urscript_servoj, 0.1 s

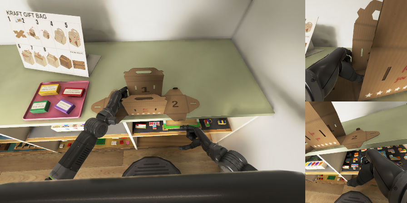R joints -36 44 -17 122 19 -11 66, 250 -150 765, 15 76 -63, 98 -19 0, 58, tips 15 -3 124, 15 97 125, 6 44 75, -10 41 66, -22 39 59. L joints -5 24 -23 107 36 -8 27, 443 84 834, 45 -72 -54, -85 -15 -51, 54, tips 23 -1 126, 15 -96 125, 6 -44 72, -10 -40 64, -22 -40 58. Torso joints 313. Base. Head -2 57. Camera 69 -3 1389, 53 -2 -85, -4 -100 0
servoj([-0.6268, 0.7618, -0.2996, 2.1356, 0.3370, -0.1999, 1.1545]) # right
rq_move(101) # right
set_thumb([0.015, -0.003, 0.124]) # right
set_index([0.015, 0.097, 0.125]) # right
set_middle([0.006, 0.044, 0.075]) # right
set_ring([-0.010, 0.041, 0.066]) # right
set_little([-0.022, 0.039, 0.059]) # right
servoj([-0.0887, 0.4199, -0.3935, 1.8614, 0.6203, -0.1391, 0.4626]) # left
rq_move(113) # left
set_thumb([0.023, -0.001, 0.126]) # left
set_index([0.015, -0.096, 0.125]) # left
set_middle([0.006, -0.044, 0.072]) # left
set_ring([-0.010, -0.040, 0.064]) # left
set_little([-0.022, -0.040, 0.058]) # left
set_torso([0.313])
set_base([0.000, 0.000, 0.0000])
set_head([-0.0399, 0.9932])

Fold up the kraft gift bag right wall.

servoj([-0.6193, 0.7672, -0.3012, 2.1322, 0.3424, -0.2001, 1.1573]) # right
set_index([0.014, 0.097, 0.125]) # right
set_ring([-0.010, 0.040, 0.065]) # right
set_little([-0.021, 0.039, 0.059]) # right
servoj([-0.0867, 0.4118, -0.4029, 1.8386, 0.6105, -0.1233, 0.4509]) # left
rq_move(101) # left
set_thumb([0.014, 0.004, 0.125]) # left
set_index([0.016, -0.096, 0.126]) # left
set_middle([0.006, -0.044, 0.073]) # left
set_ring([-0.010, -0.040, 0.065]) # left
set_little([-0.021, -0.040, 0.059]) # left
set_base([0.000, 0.000, -0.0002])
